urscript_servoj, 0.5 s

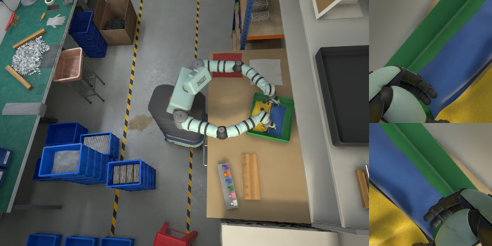R joints 116 38 -82 55 107 -84 68, 740 -92 48, -17 0 -99, 99 1 -17, 33, tips 12 17 104, 18 62 105, 3 62 106. L joints 110 36 -69 53 99 -92 69, 742 94 48, -17 0 -98, -98 0 17, 34, tips 13 -16 104, 18 -63 105, 3 -63 105. Torso joints 93. Base. Camera 503 -732 1592, -22 32 -92, 95 28 -13
servoj([2.0172, 0.6687, -1.4293, 0.9558, 1.8609, -1.4626, 1.1882]) # right
rq_move(151) # right
set_thumb([0.012, 0.017, 0.104]) # right
set_index([0.018, 0.062, 0.105]) # right
set_middle([0.003, 0.062, 0.106]) # right
servoj([1.9251, 0.6339, -1.2017, 0.9268, 1.7333, -1.5988, 1.2078]) # left
rq_move(148) # left
set_thumb([0.013, -0.016, 0.104]) # left
set_index([0.018, -0.063, 0.105]) # left
set_middle([0.003, -0.063, 0.105]) # left
set_torso([0.093])
set_base([0.000, 0.000, 0.0000])

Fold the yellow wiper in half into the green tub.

servoj([2.0297, 0.6697, -1.4224, 0.9492, 1.8738, -1.4828, 1.1876]) # right
rq_move(122) # right
set_thumb([0.013, 0.013, 0.104]) # right
set_index([0.018, 0.066, 0.105]) # right
set_middle([0.003, 0.066, 0.106]) # right
servoj([1.9390, 0.6354, -1.1956, 0.9214, 1.7470, -1.6186, 1.2083]) # left
rq_move(122) # left
set_thumb([0.013, -0.012, 0.104]) # left
set_index([0.018, -0.066, 0.105]) # left
set_middle([0.003, -0.067, 0.105]) # left
